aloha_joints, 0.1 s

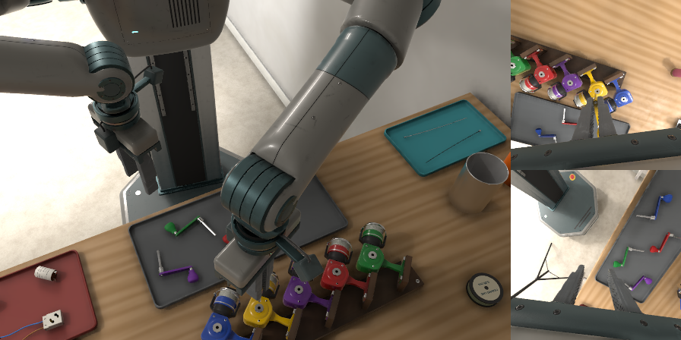R joints 115 29 -115 133 -82 66 -24, 426 -109 116, 0 0 -100, 85 52 0, 50. L joints 110 11 -120 74 -63 72 90, 700 46 133, 0 0 -100, 60 -80 0, 9. Torso joints 720. Camera 985 -37 825, -58 16 -80, 26 97 0
[1.914, 0.186, -2.090, 1.284, -1.103, 1.259, 1.575, 0.07, 2.009, 0.506, -2.015, 2.320, -1.425, 1.155, -0.420, 0.39, 0.720]

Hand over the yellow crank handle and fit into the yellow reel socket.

[1.911, 0.183, -2.091, 1.277, -1.104, 1.259, 1.572, 0.00, 2.009, 0.505, -2.015, 2.318, -1.422, 1.155, -0.421, 0.39, 0.720]
